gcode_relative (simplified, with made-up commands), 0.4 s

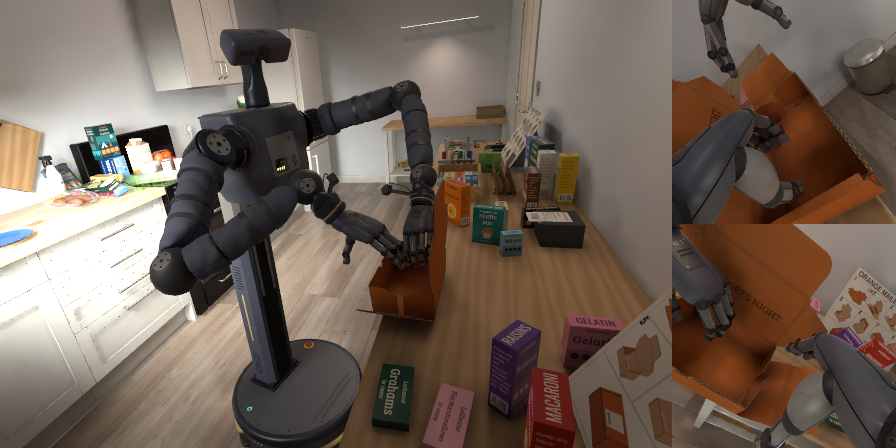R 498 -193 1011, 8 12 -99, 97 22 10, 96, tips 15 -18 120, 21 108 123, 4 112 123, -13 113 118, -28 110 98. L 524 -16 933, 8 -10 -99, -15 98 -11, 52, tips 15 -14 124, 21 -81 126, 4 -80 125, -12 -81 122, -27 -83 109. Base. Camera 842 -834 1401, -52 77 -38, 85 52 -10

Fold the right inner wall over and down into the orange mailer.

T2 G91 G1 X0.9 Y-2.3 Z-30.8 A5.3 B0.1 C0.2 S69.2
T2 M100 (thumb) -0.2 5.8 0.1
T2 M100 (index) 0.0 -5.8 0.1
T2 M100 (middle) 0.0 -6.4 0.1
T2 M100 (ring) 0.0 -6.5 0.1
T2 M100 (little) -0.1 -7.8 -0.9
